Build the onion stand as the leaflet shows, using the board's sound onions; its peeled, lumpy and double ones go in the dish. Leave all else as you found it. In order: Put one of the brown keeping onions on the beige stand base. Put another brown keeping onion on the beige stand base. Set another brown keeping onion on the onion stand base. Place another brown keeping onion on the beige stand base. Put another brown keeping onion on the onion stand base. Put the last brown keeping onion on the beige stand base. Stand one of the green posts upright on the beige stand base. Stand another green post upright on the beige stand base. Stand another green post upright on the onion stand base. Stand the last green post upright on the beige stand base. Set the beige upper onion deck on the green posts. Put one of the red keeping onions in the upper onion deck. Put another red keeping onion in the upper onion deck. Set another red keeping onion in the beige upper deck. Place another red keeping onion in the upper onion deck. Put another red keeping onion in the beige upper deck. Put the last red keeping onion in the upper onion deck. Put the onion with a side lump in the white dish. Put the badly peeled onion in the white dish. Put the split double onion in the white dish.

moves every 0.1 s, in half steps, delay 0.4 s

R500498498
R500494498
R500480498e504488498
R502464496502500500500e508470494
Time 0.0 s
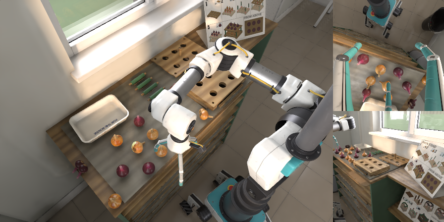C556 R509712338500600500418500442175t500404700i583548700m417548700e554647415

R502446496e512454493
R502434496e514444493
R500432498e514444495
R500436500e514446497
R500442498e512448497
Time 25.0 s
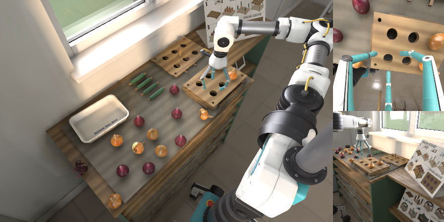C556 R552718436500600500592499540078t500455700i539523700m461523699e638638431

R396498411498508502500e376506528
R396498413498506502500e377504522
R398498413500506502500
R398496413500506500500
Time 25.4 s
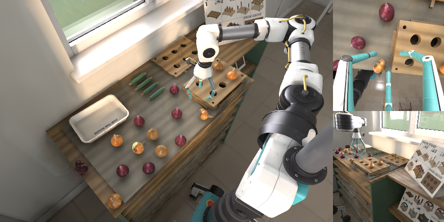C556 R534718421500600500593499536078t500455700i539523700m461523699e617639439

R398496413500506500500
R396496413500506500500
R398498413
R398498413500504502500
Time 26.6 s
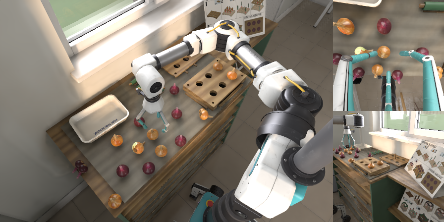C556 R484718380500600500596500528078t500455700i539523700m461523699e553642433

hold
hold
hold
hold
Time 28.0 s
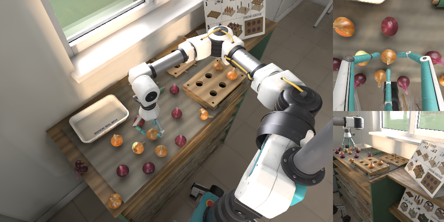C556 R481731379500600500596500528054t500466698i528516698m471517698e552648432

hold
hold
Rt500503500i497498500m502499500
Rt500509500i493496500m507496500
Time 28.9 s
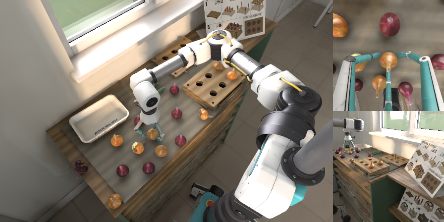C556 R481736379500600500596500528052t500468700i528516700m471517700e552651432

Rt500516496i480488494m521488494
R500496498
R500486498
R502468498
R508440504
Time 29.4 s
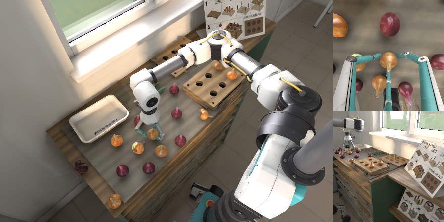C556 R481736379500600500596500528049t500470699i527516699m472516699e552651432

R517416517
R534406538
R553408557
R568424575e596456535
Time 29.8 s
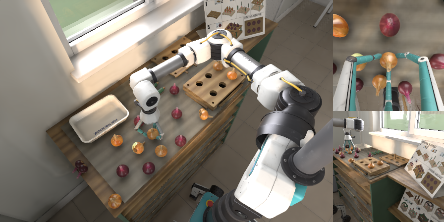C556 R481733379500600500596500528049t500470699i527515699m473517699e553649432

R580442588e615468534
R584462594e621480528
R587476596e629490522
R587488598
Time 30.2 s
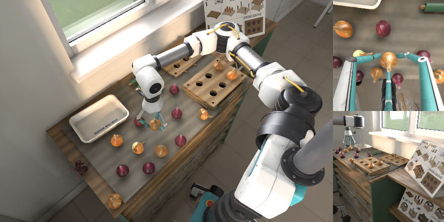C556 R488718387499600500596501528049t500470699i527515699m473517699e564641437

R587492598
R587496598
R587498596i480489494m519487494
R589498596
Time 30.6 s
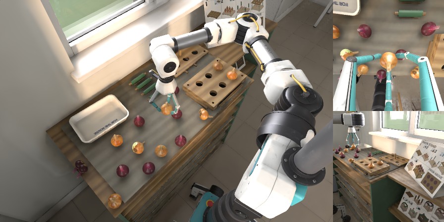C556 R502711404499600499596501528049t500470699i527515699m473517699e586638442

R589498598502500498500
R589496598
R587498598
R587500598
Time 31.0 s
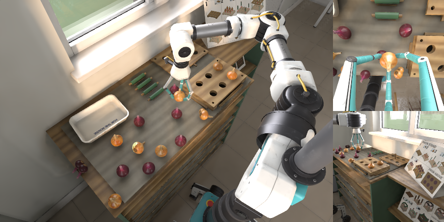C556 R517711421499600499596501528049t500470699i526516699m472516699e606638441

R587502598
R587508598
R585516596
R584532592
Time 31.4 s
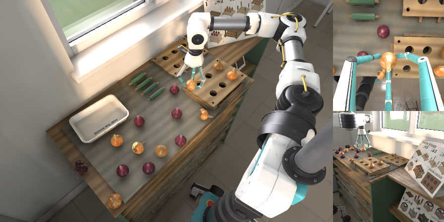C556 R534711442500600500596500528049t500470699i526516699m472516699e623638438

R576546584
R555558561
R532562536
R515552513
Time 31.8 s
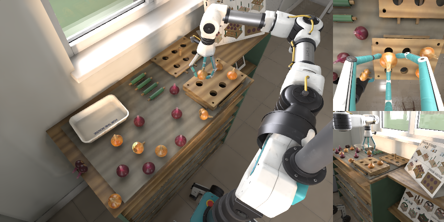C556 R548714457500600500596500528049t500470699i526516699m472516699e634638433

R506536502
R502518498i481489494m520489494
hold
hold
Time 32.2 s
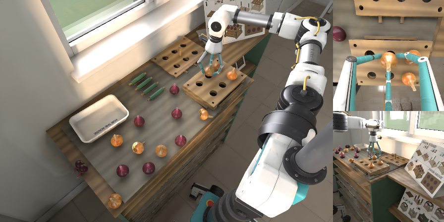C556 R557724468500600499596500528049t500470699i526516699m472516699e637639432

hold
R500500494t500511498i485492496m514491497
Rt500504499i495497499m505497499
R500502496t500499500i500501500m499500500
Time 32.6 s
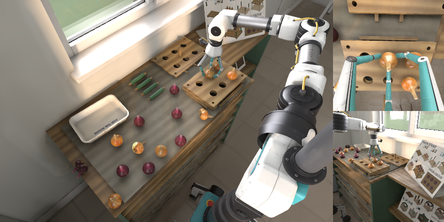C556 R557728468500600500596500528049t500470699i527515699m473516699e637639432

Rt500499500i500501500m498500500
R500500496t500498500i501501500m498501500
R500496496t500498500i501501500m498501500
R500484496t500494500i505503500m495503500
R500466494t500489500i510506500m490505500
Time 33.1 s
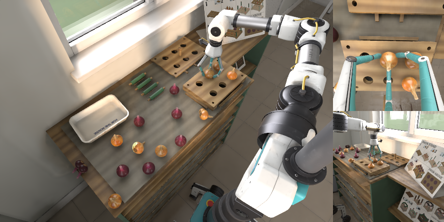C556 R557728468500600500596500528052t500468699i529516699m472517699e637639432

R495436488t500489500
R487412475
R470400451
R458406426
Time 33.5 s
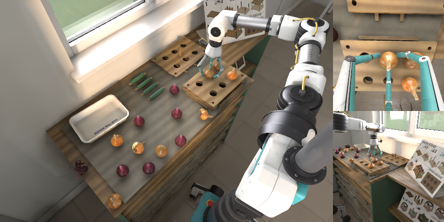C556 R557727468500600500596500528060t500464699i532518699m468519699e637639432

R443424403
R435444391
R432464385
R430476380
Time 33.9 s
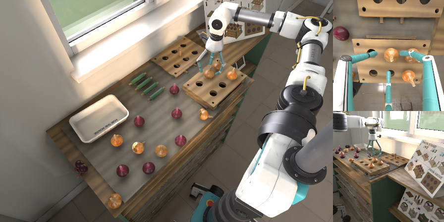C556 R554713463500600500596500528077t500455699i539522699m461523699e637638432

R430488378e441490525
R430494376e433486525
R428496378
R428498378
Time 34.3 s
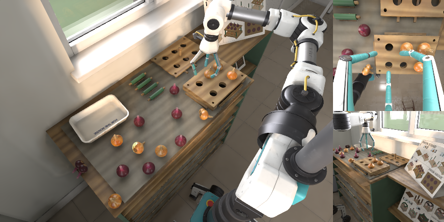C556 R543704445500600501596500528078t500455699i539522699m461523699e629638435

R428498378
R430498376
R430496376e391498513
R430496376e380494504
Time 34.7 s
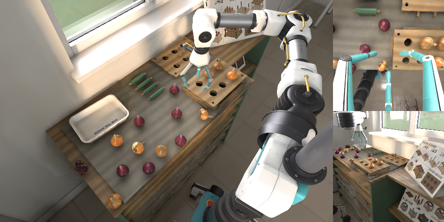C556 R530703424500600501596499528078t500455699i539522699m461523699e614636440

R428498378
R428500378
R430504378
R430508378
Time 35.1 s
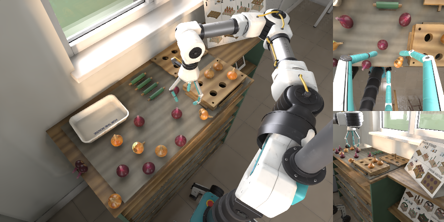C556 R517703400500600501596499528078t500455699i539522699m461523699e593635442

R430518380e372506464
R434530385
R441548399
R454560418
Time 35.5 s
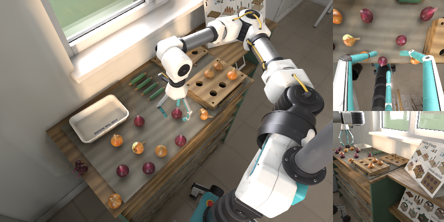C556 R506704382501600501596499528078t500455699i539522699m461523699e568636439

R473560447
R485548471
R496528490
R500512496
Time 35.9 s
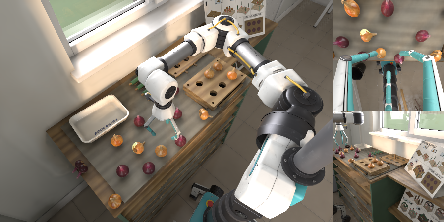C556 R494710363501600501596499528078t500455699i539522699m461523699e547639430

hold
hold
hold
R500506498t500503500i497499500m502499500
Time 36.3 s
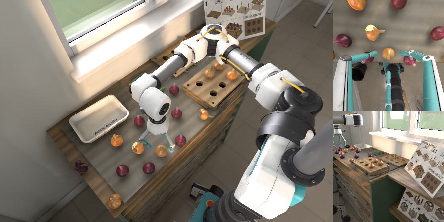C556 R491718358500600500596500528078t500455699i539522699m461523699e544642428

R500518496t500505500i496498500m504497500
R500540496i496498500
R500558496t500502500
R502570496t500507499i491495498m509495499
R502570496t500502500i497498500m502499500
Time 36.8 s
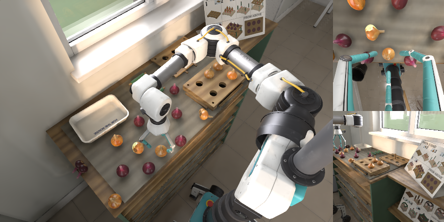C556 R491719358500600500596500528075t500456699i538522699m462522699e544643429

R500554496t500508499i491495499m509495499
R500538498t500497501i504502501m496502501
R500518498
Rm494504501
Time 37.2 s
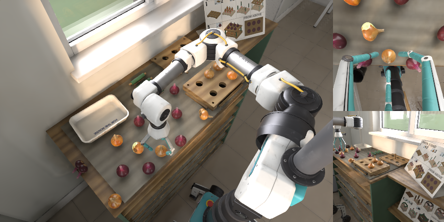C556 R492729358500600500596500528060t500463699i531518698m469518698e544649428

hold
hold
hold
Rt500506500i495498500m505497500
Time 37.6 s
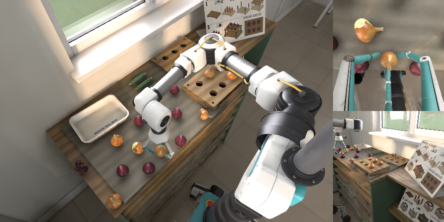C556 R491736358500600500596500528064t500461699i533519699m467519699e544652427

Rt500511500i490495500m510494500
Rt500512500i490494500m510494500
Rt500512500i490494500m510494500
Rt500503499i495497499m505497499
Rt500508497i488493496m512493496
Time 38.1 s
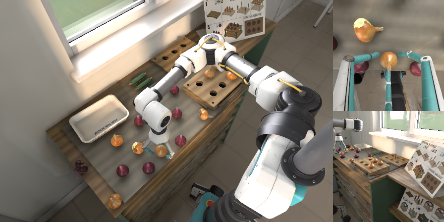C556 R491736358500600500596500528056t500467700i530517699m470517699e545652427

Rt500514495i480488493m520488493
Rt500515496
R500492498
R500480498
R508458506
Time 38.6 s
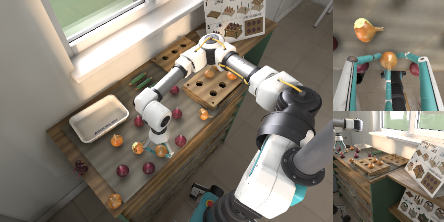C556 R491736358500600500596500528050t500470699i527516700m472516700e545652427

R519434517e531460524
R538422540e556452535
R559424561e588452546
R574440580500500500500
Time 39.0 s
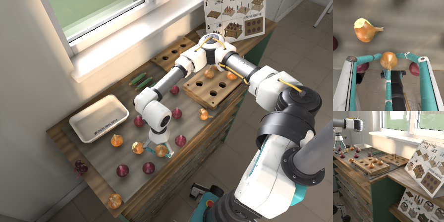C556 R491734358500600500596500528049t500470699i527516699m473516699e545651428

R584458590
R588474594
R589484596
R589490596
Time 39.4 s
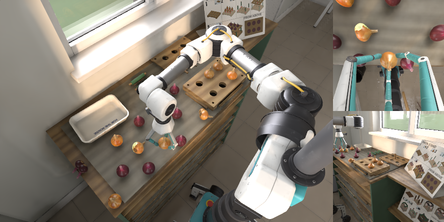C556 R498722366500600500596500528049t500470699i527516699m473516699e558643435

R589494596
R591498597i480490494
R591498597
R589498596
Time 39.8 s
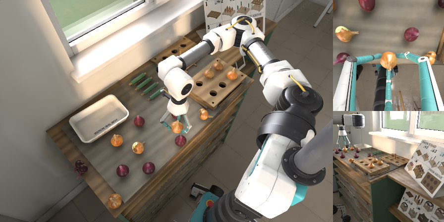C556 R513717383499600500596501528049t500470699i527516699m473516699e584641442

R589496596
R589498596
R589498596
R589498596
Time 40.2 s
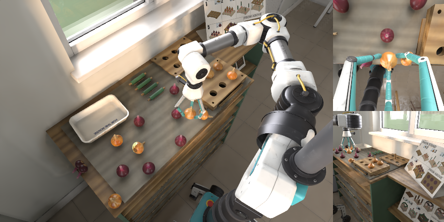C556 R529717400499600500596501528049t500470699i527516699m473516699e611640441

R589498596
R589500598
R589504596e587494448
R589508596
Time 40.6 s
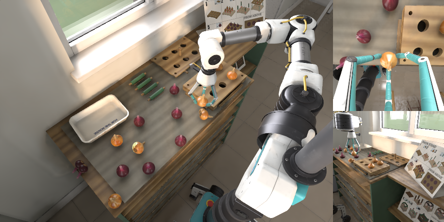C556 R545717418500600499596501528049t500470699i527516699m473516699e634638433

R588516594
R576524582e548500466
R557538561
R534542536
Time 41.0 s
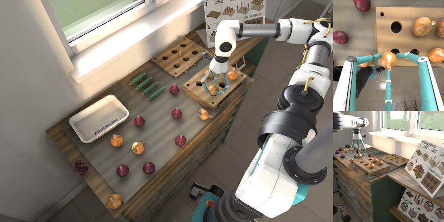C556 R560718435500600499596500528049t500470699i527516699m473516699e650637424

R517538515
R506524502
hold
hold
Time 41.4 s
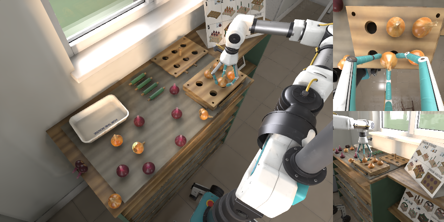C556 R573723450500600499596501528049t500470699i527516699m473516699e656637420

hold
R500502496t500507499i490495498m510494498
Rt500501500i500500501m500500501
R500504496t500499500i501501500m499500500
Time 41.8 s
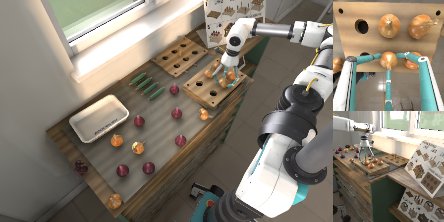C556 R574728451500600500596500528049t500470699i527516699m473516699e656637420

R500502496t500499500i501501500m498501500
Rt500498499i501501499
R500496496t500497500i502501500m498501500
R498484496t500491500i506504500m493504500
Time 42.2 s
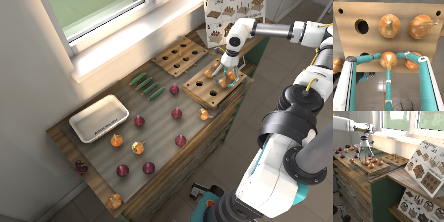C556 R574728451500600500596500528053t500468699i529517700m471517700e655637420

R494470494t500488501i509505500m490506500
R469456480
R440452463
R411458444
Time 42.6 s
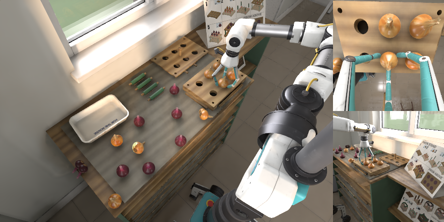C556 R574727451500600500596500528064t500462699i533519700m467519699e655637420

R393468433
R385480426
R381488426
R379494426
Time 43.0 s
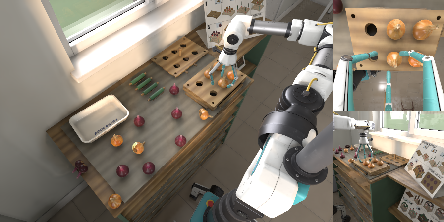C556 R565721446500600500596500528077t500455700i539522699m461523699e651637424

R379496426e383504550
R381496426
R381496426
R383496426
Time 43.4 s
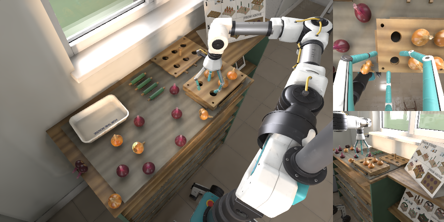C556 R545718434500600500596500528077t500455700i539522699m461523699e633639434

R382498424
R381498426
R381498426e368500504
R381496426
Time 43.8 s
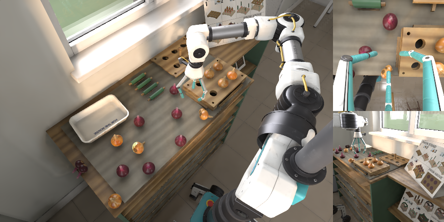C556 R524718421500600500596500528077t500455700i539522699m461523699e610639441

R381496426
R381496426
R383498426
R383498426
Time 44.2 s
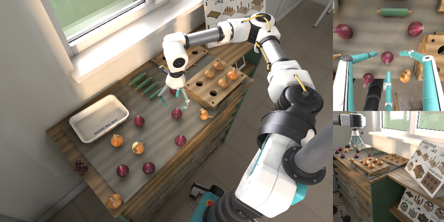C556 R503718409500600500596500528077t500455700i539522699m461523699e585639442

R383498426
R381496426
R381496426
R381496426
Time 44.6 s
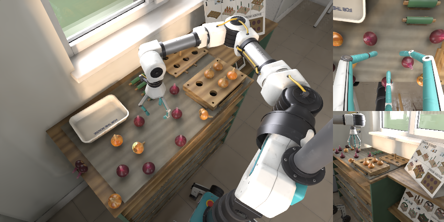C556 R483718396501600500596499528077t500455700i539522699m461523699e561641436

R383498426
R391498431
R401498437
R424498450
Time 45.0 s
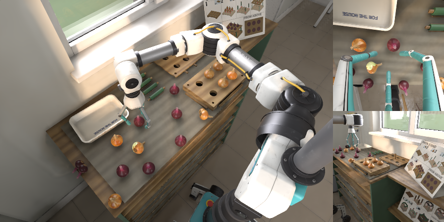C556 R459718382501600500596499528077t500455700i539522699m461523699e539641425

R448498465
R473498481
hold
hold
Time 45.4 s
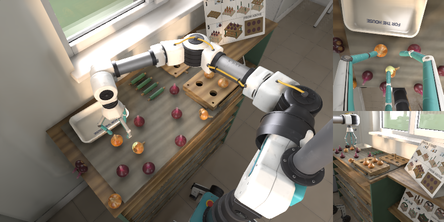C556 R444718373501600500596499528077t500455700i539522699m461523699e524642412

hold
R500506498t500503500i498499500m502498500
R498518498t500505500i496498500m504497500
R494540498t500505500
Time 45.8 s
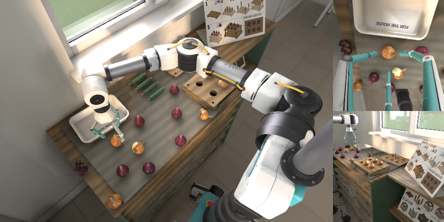C556 R440718370500600500596500528077t500455700i539522699m461523699e521642409

R492558500i497498500
R492570500t500508499i491494499m509495499
R494568498t500501500i499499500m501499500
R498554496t500499500
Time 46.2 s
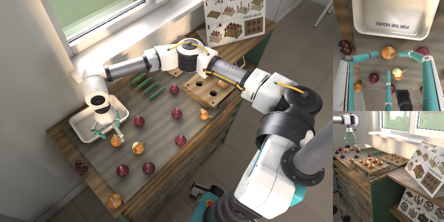C556 R440721371500600500596500528069t500459700i536521699m464521699e521643409

R500536496
R502520498m499501500
hold
R500500498
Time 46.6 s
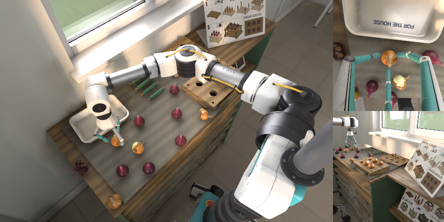C556 R439733371500600500596500528062t500462700i532518699m467518699e520649407

hold
hold
hold
Rt500503500i498499500m502499500
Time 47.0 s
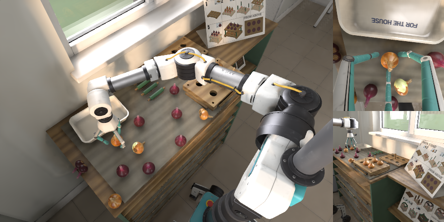C556 R439736371500600500596500528065t500461700i534519699m466519699e520651406

Rt500508500i493496500m507496500
Rt500512500i490494500m510494500
Rt500512500i490494500m510494500
Rt500501500i498500500m502500500
Rt500505498i491496497m509496497
Rt500510496i483491495m517491495
Rt500514496i480489494m520489494
R500496498
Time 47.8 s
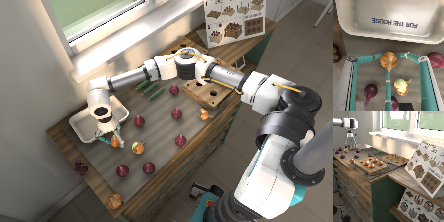C556 R439735371500600500596500528051t500470700i529516700m471516700e520651406

R500484498t500512497
R502468500
R512438505
R523414513
R546402532
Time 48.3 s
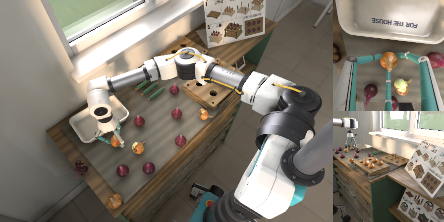C556 R439736371500600500596500528048t500472699i528515699m472515699e520651406

R566406549e561448565
R587426566
R598446575
R606466579
